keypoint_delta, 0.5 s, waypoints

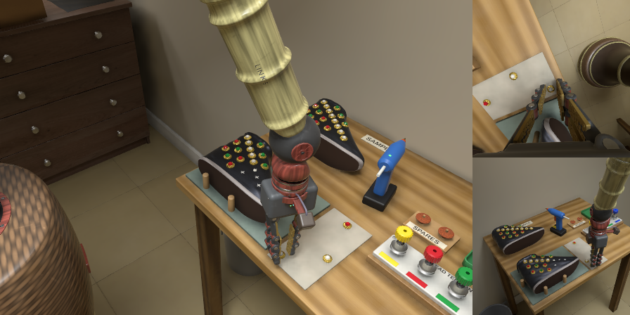R 94 656 520, 0 100 0, -96 0 -29, 24. Camera 694, 0 63 78, 100 0 0

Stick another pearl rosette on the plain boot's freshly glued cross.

R500512501501501500500501500
